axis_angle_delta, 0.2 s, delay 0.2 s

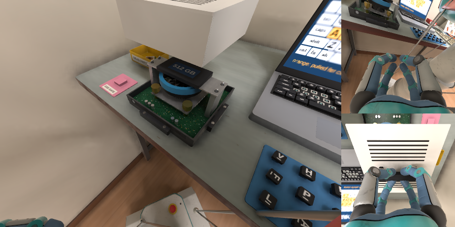R 408 -166 1064, 1 0 -100, 96 -28 1, 18, tips 0 -16 121, 16 0 121, 0 16 121, -16 0 121. L 169 99 872, 19 -95 -26, -33 -31 89, 13, tips 0 14 123, 13 0 124, 0 -13 124, -13 0 123. Base. Head -21 50. Camera 148 -28 1063, 60 -23 -77, -36 -93 0

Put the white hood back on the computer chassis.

right position: -5.6 2.8 -0.1; rotation: 0.23 0.71 0.67 0.7; gripper: 0.3; thumb: 0.0 2.6 -1.9; index: -3.6 0.0 -3.1; middle: 0.0 -3.6 -3.1; ring: 3.6 0.0 -3.1
left position: 0.0 0.0 0.1; gripper: 1.3; thumb: 0.0 0.0 0.0; index: 0.0 0.0 0.0; middle: 0.0 0.0 0.0; ring: 0.0 0.0 0.0
base: 0.0 0.0 0.0
